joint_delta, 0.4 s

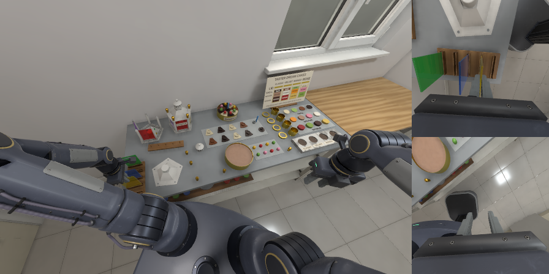R joints -27 -10 -29 118 -27 72 6, 301 -308 314, 0 0 -100, 0 -100 0, 35. L joints 97 14 41 127 -40 31 -86, 197 461 122, 0 0 -100, -87 -50 0, 3. Torso joints 560. Base. Head 14 52. Camera 44 19 787, 60 15 -79, 24 -97 0

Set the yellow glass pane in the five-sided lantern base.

L559310560441793651344497 B500500500
